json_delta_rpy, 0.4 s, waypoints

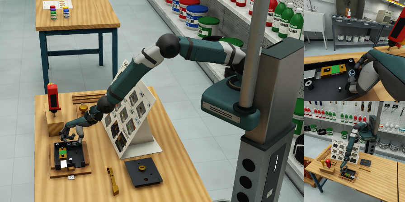R 491 608 35, -16 49 -86, 95 30 0, 15, tips 18 26 107, 17 67 107, 6 44 74. Base. Camera -753 1470 1080, 59 -65 -48, -73 -69 3

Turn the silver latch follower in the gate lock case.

{"arm": {"position": {"x": 1.2, "y": -0.7, "z": 0.8}, "rotation": {"roll": -7.8, "pitch": -2.4, "yaw": 7.5}, "grip": 0.16, "thumb": {"thumb_x": -0.1, "thumb_y": -0.8, "thumb_z": 0.0}, "index": {"index_x": -0.8, "index_y": 1.8, "index_z": 0.0}, "middle": {"middle_x": 0.5, "middle_y": 0.2, "middle_z": 0.3}}, "base": {"forward": 0.1, "left": 0.0, "turn_left": 0.0}}
